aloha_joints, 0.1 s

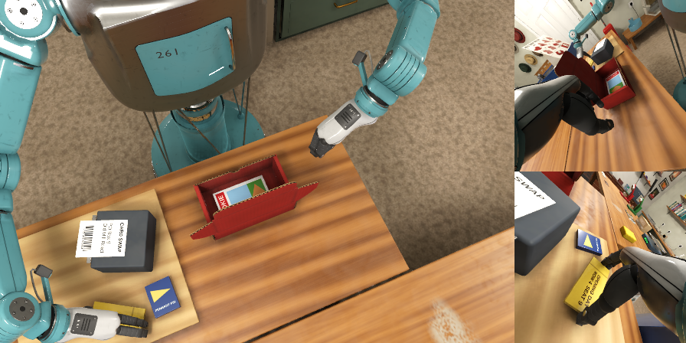R joints 53 43 -33 65 84 -72 -60, 575 -334 21, 1 1 -100, 50 87 1, 96, tips 15 -13 122, 21 107 123, 4 108 124. L joints 44 61 -34 122 92 -69 -30, 413 202 131, 2 -9 -100, -26 96 -9, 18, tips 15 -24 124, 15 -70 125, 6 -44 74. Torso joints 269. Base. Camera 705 -64 930, -34 13 -93, 37 93 -1
[0.763, 1.064, -0.590, 2.121, 1.611, -1.199, -0.530, 0.19, 0.015, -0.024, 0.124, 0.015, -0.070, 0.125, 0.006, -0.044, 0.074, 0.919, 0.743, -0.574, 1.137, 1.458, -1.264, -1.042, 1.00, 0.015, -0.013, 0.122, 0.021, 0.107, 0.123, 0.004, 0.108, 0.124, 0.269, 0.000, 0.000, 0.000]

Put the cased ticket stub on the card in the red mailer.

[0.761, 1.066, -0.588, 2.123, 1.612, -1.198, -0.530, 0.19, 0.015, -0.024, 0.124, 0.015, -0.070, 0.125, 0.006, -0.044, 0.075, 0.950, 0.771, -0.571, 1.199, 1.454, -1.316, -0.974, 0.95, 0.015, -0.003, 0.124, 0.021, 0.096, 0.126, 0.004, 0.103, 0.125, 0.269, 0.000, 0.000, 0.000]
